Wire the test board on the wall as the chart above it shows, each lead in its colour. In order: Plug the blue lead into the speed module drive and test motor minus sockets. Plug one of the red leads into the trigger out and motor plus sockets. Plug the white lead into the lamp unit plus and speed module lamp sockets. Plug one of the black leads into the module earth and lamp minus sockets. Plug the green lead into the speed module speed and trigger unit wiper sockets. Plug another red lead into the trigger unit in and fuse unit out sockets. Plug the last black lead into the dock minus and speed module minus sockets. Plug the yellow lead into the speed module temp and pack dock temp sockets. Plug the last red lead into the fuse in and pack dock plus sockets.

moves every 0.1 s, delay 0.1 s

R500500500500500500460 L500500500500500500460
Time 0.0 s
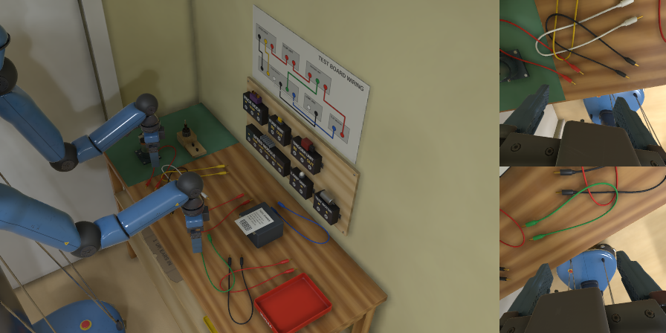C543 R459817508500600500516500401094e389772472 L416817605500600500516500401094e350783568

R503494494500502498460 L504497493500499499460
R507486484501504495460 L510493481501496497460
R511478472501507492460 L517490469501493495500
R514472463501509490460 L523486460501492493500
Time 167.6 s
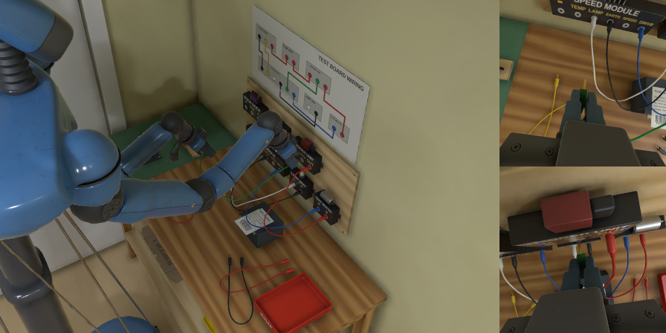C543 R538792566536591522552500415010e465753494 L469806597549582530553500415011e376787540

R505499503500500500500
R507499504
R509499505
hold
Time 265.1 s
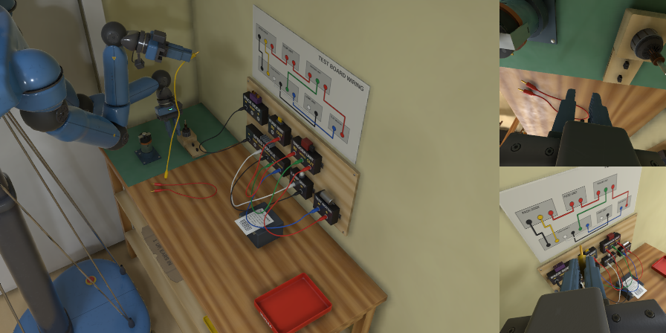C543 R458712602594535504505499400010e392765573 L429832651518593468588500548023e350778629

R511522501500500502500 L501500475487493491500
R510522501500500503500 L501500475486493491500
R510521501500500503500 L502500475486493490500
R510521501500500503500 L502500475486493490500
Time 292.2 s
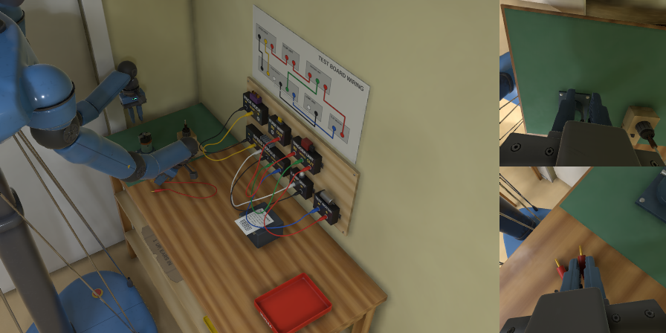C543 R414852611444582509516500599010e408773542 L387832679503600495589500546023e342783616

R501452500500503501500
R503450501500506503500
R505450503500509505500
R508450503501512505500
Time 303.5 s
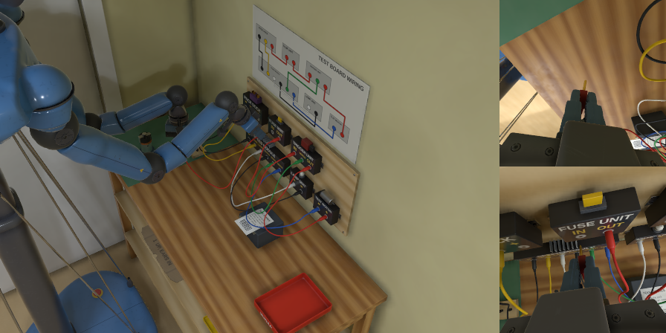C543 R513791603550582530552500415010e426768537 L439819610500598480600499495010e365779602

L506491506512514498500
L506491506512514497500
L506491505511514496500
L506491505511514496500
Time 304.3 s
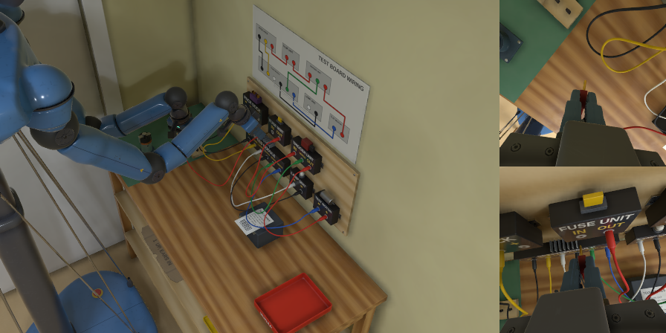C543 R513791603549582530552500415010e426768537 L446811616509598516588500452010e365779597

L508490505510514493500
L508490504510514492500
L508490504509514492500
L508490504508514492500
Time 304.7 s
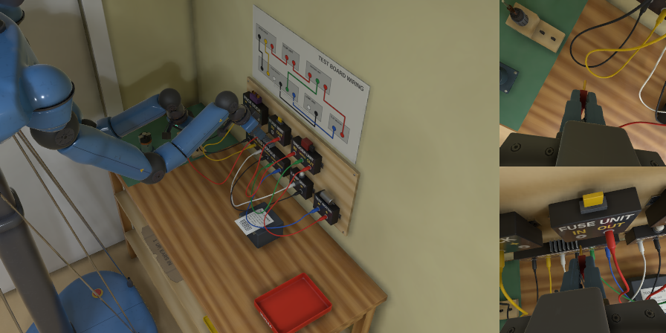C543 R513791603549582530552500415010e426768537 L449807618524593527575500434010e361781595

L508489504508514491500
L508490503508514491500
L507491502506511492500
L505493502504508494500
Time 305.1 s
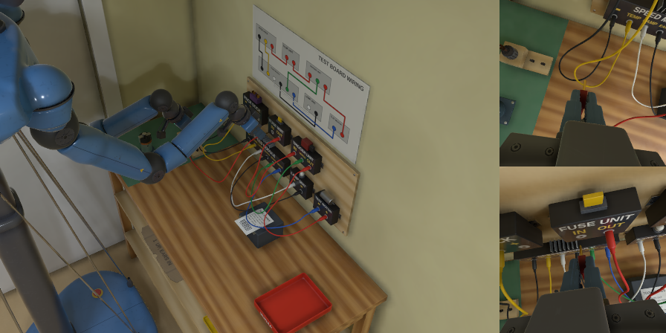C543 R513791603549582530552500415010e426768537 L453803619540587530561500421010e355783594

L503496501502505497500
L501499500501502499500
hold
hold
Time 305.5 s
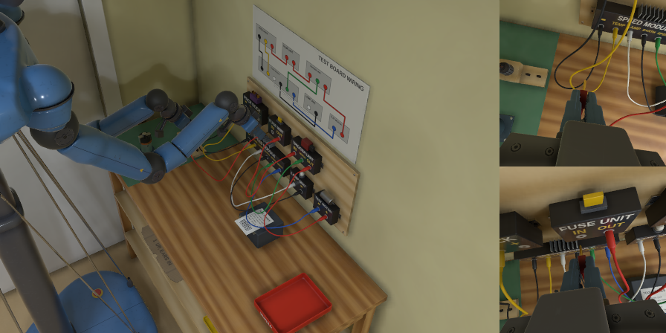C543 R513791603549582530552500415010e426768537 L455800620549582530552500415010e353784594

R503500500
R506501501
R507501502
R507500502
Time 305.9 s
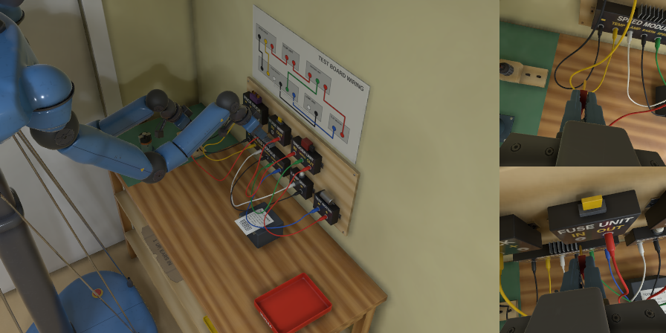C543 R514791603550582530552500415010e426767537 L455800620549582530552500415010e353784594

R506499502
R505499503
R505500503
R504500502
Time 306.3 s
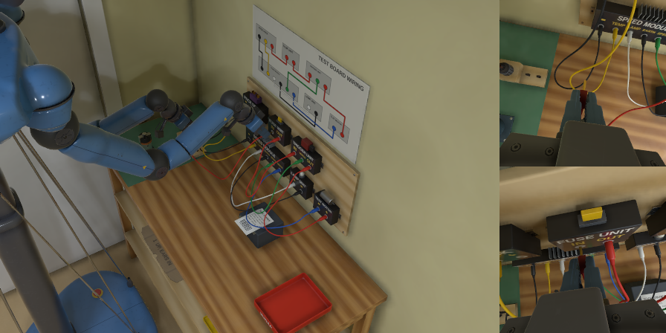C543 R517791605549582530552500415010e428765538 L455800620549582530552500415010e353784594

R503500502
hold
R502500501
hold
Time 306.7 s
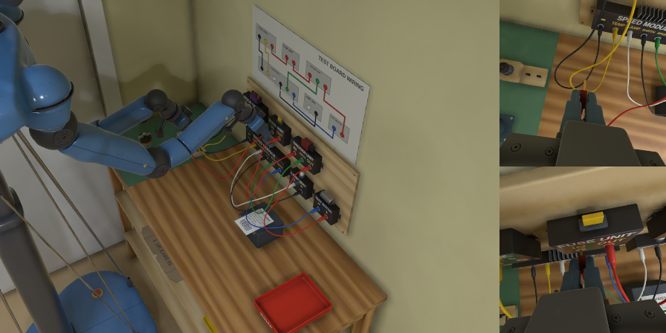C543 R518791605549582530552500415010e429764539 L454800620549582530552500415010e353784594

hold
R503500502
R506500503
R508500504
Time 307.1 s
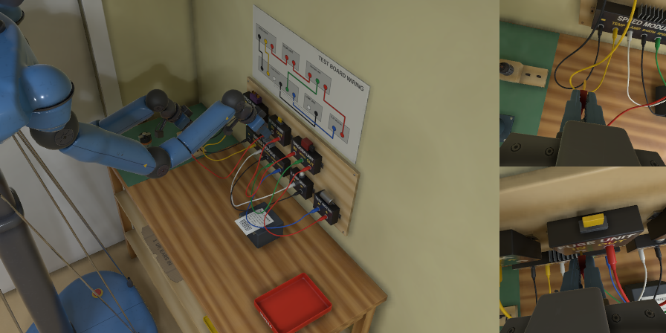C543 R518791605549582530552500415010e430763539 L455800620549582530552500415010e353784594

R510500505
R511500506
R511500506
hold
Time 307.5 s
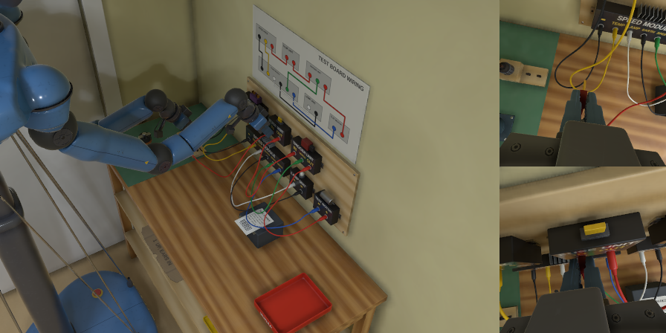C543 R520791606548583529552500415010e432761540 L454800620549582530552500415010e353784594

hold
hold
hold
R507500504
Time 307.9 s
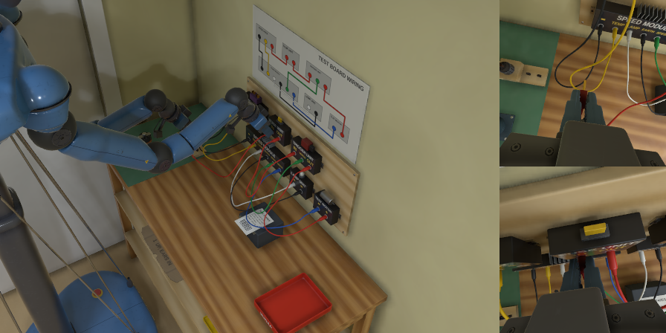C543 R520791606548583529552500415010e432760541 L454800619549582530552500415010e353784594

R505500502
R501500500
R499500499
R499500499
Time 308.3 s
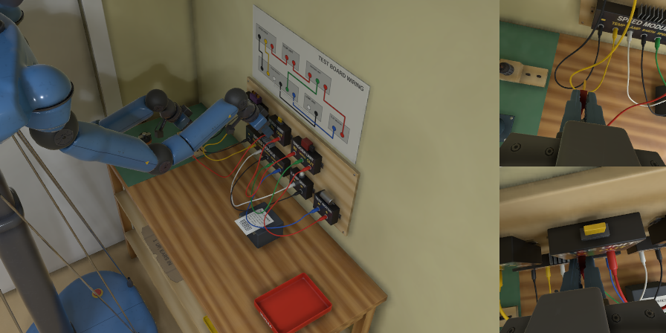C543 R520791606548583529552500415010e431762540 L454800620549582530552500415010e353784594

R499500499
hold
hold
R499500499500500501512
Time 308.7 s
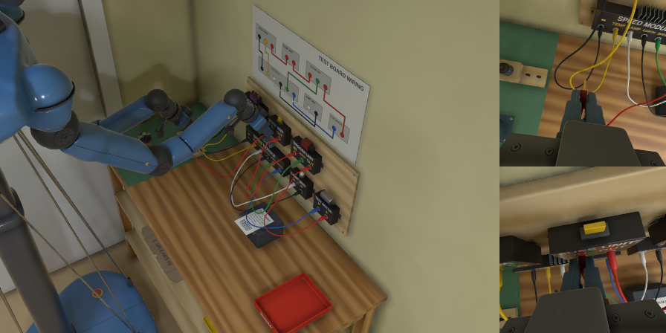C543 R520791606550582530552500415010e430763539 L455800620549582530552500415010e353784594

hold
hold
hold
hold
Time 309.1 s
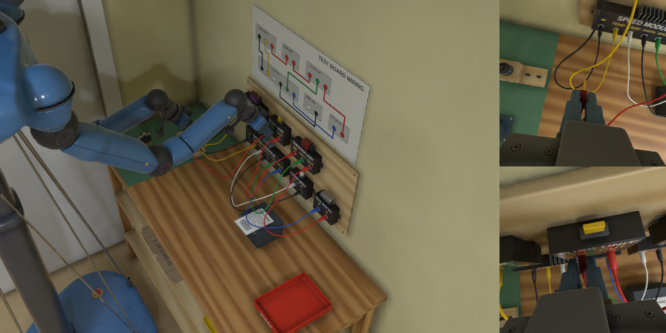C543 R519792606549582530552500415021e431763539 L455800620549582530552500415010e353784594

hold
R499499499
R495496497
R490492494 L501499500
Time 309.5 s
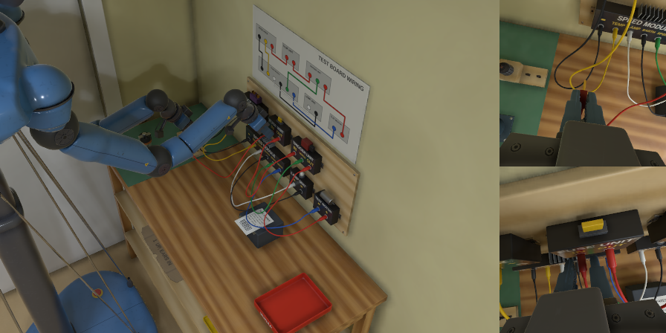C543 R519791605549582530552500415022e430763539 L455800620549582530552500415010e353784594

R479491487 L509496497
R469491479 L520493494
R464495472 L532489491
R466498467 L541486489
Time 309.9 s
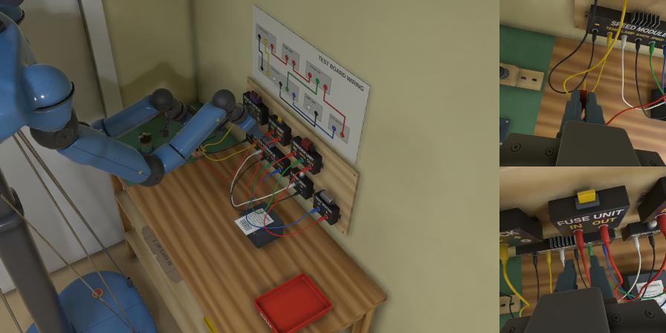C543 R508787599549582530552500415022e424769535 L461798618549582530552500415010e357782594

R474502460 L545485489
R483505455 L546487493
R491507455 L544490500499501500500
R497507459 L541492508
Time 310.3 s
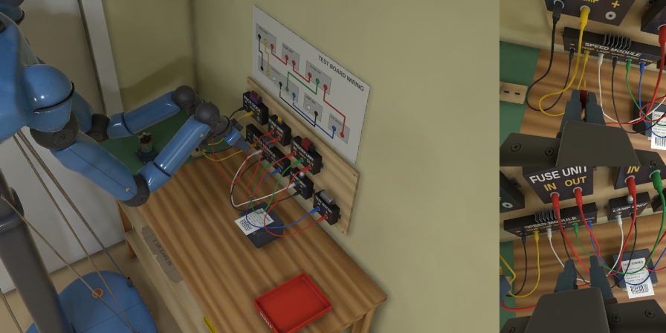C543 R498788581549582530552500415022e414779524 L481793614549582530552500415010e375774593

R499504473 L537495515
R499502488 L534498519
R500501497 L527499518
L519500515
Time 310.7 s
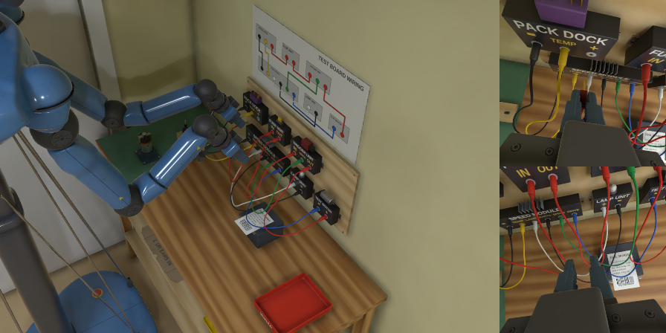C543 R497790571549582530552500415022e410782517 L497791620549582529552500415010e389762596

L510500508
R499499499
hold
L499499500
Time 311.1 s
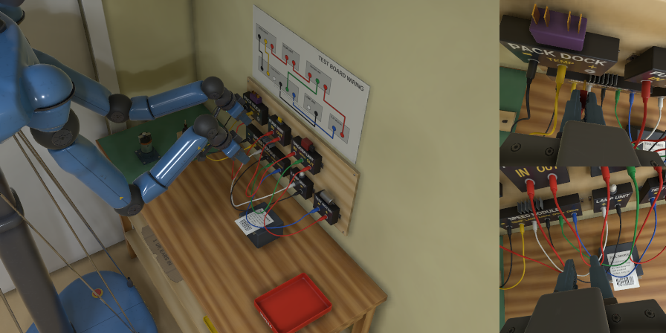C543 R497790571549582530552500415022e410782517 L501791623549582529552499414010e394757598

hold
hold
L500501501
R500500500
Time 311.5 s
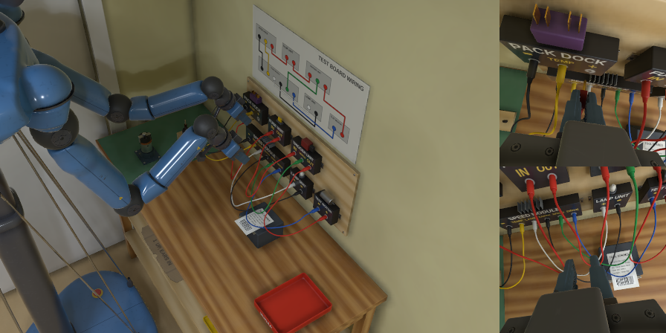C543 R497790571549582530552500415022e410782517 L501791623549582529552499414010e394757598

L500500500
hold
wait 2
L503499500
L507499500
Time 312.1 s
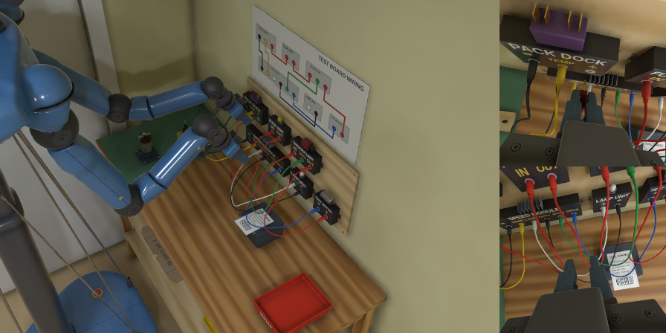C543 R497790571549582530552500415022e410782517 L501791623549582529552499414010e394757598

L508499501
L507499502
L505499503
L505499503
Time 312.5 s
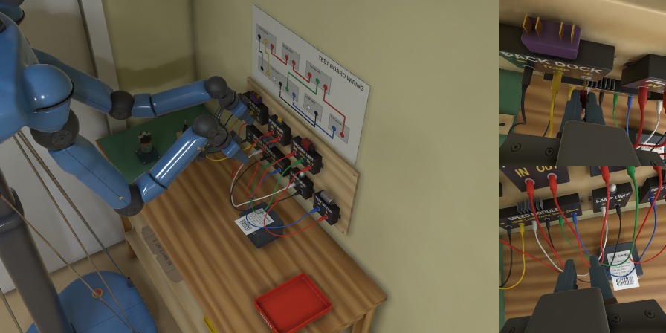C543 R497790571549582530552500415022e410782517 L504791624549582529552499414010e396754599

L505499503
L504500503
L502499502501500499500
hold
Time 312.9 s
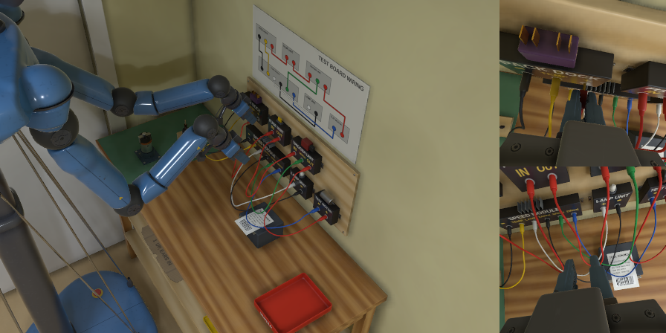C543 R497790571549582530552500415022e410782517 L506791625549582529552499414010e398751599

hold
hold
L504499503
L507499505
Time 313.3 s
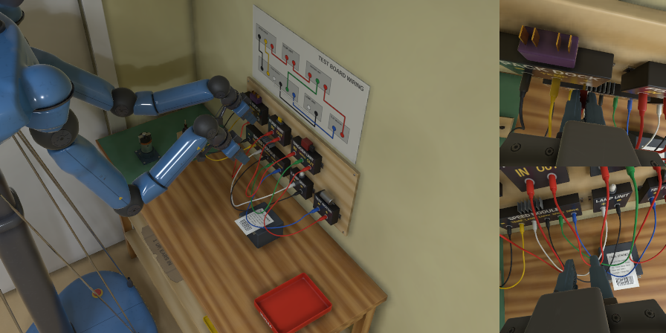C543 R497790571549582530552500415022e410782517 L506791625549582530552500414010e398751599

L509499506
L509500506
L511500507
L512500508
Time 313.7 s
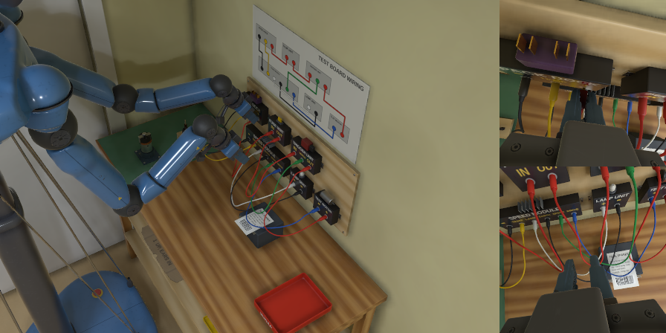C543 R497790571549582530552500415022e410782517 L507791626548583529552500415010e400748600

L511500508
hold
hold
hold
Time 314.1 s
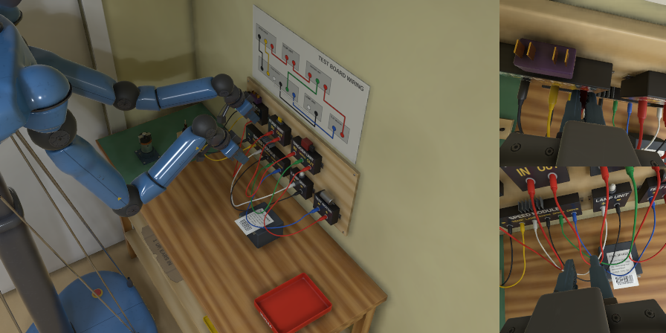C543 R496789571549582530552500415022e410782517 L508791626548583529552500415010e402746600

L506500505
L504500503
L501499501
L499499500
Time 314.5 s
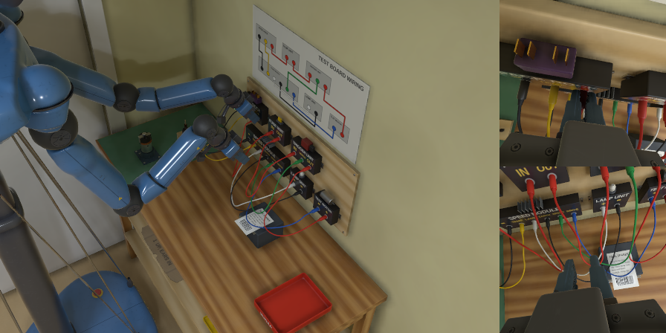C543 R497790571549582530552500415022e410782517 L508791626548583529552500415010e401747600

L498499499
hold
hold
L499499500500500500512
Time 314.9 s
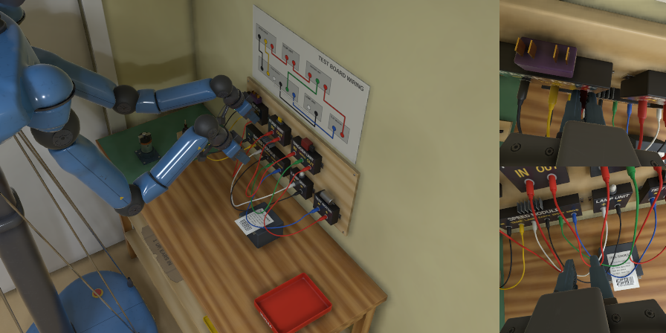C543 R498790571549582530552500415022e410782517 L508791626549582530552500415010e400749600

hold
hold
hold
hold
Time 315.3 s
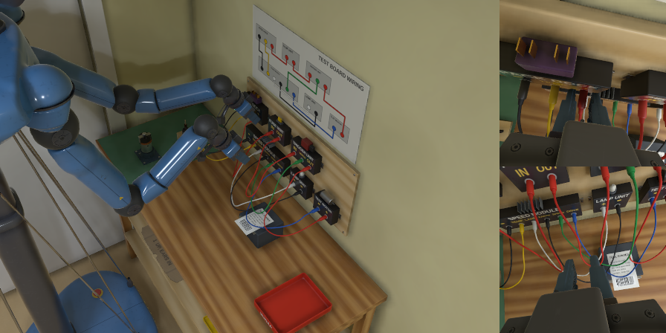C543 R497790571549582530552500415022e410782517 L508791626549582530552500415022e400749600

hold
R499501499 L499499499
R492506494 L496496497
R483511489 L490493493
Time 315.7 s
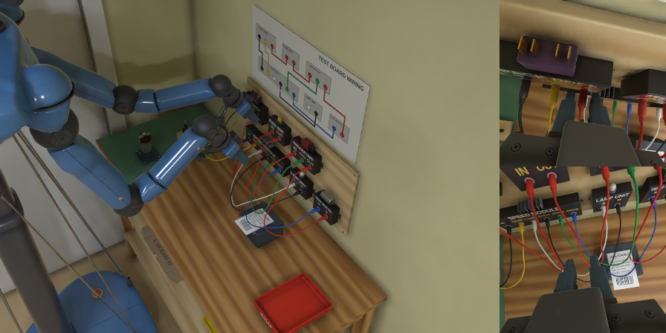C543 R497790571549582530552500415022e410782517 L508791626549582530552500415022e399749600

R477515486 L479491486
R475516485 L468490480
R483510489 L462492477
R493503496 L459495475
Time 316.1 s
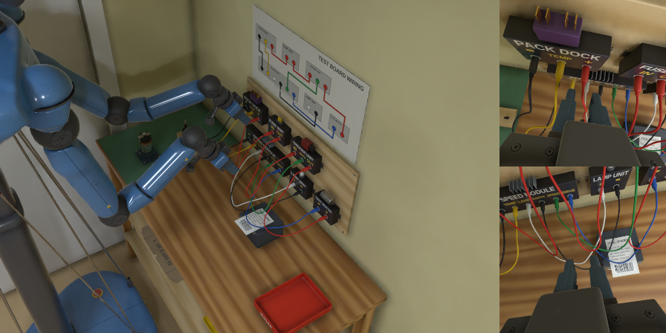C543 R488797566549582530552500415022e400786511 L499788621549582530552500414022e392758597

R499501500 L459496474
L460496474
L459495474
L459494474
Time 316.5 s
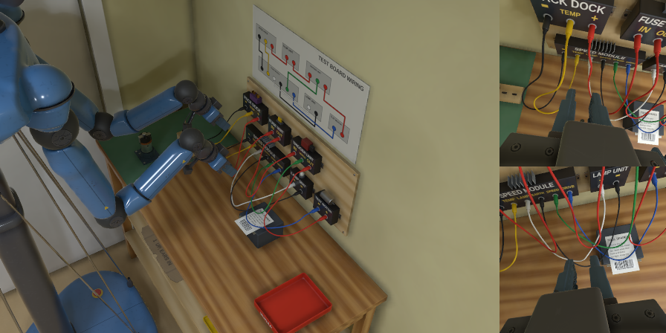C543 R487798565549582530552500415022e398786509 L479785608550582530552499414022e379771592

L466494478
L474496484
L486498492
hold
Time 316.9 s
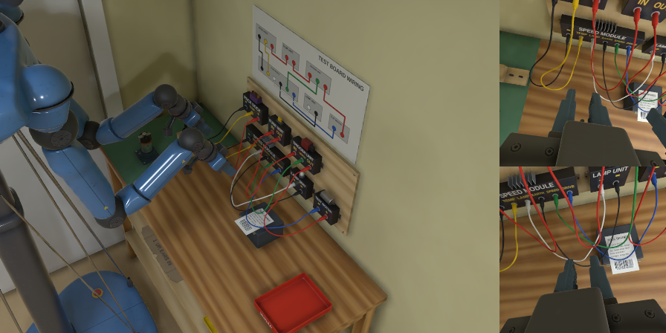C543 R486797565549582530552500415022e398786510 L465783600550581530552500414022e369777588

hold
L501500500
hold
hold
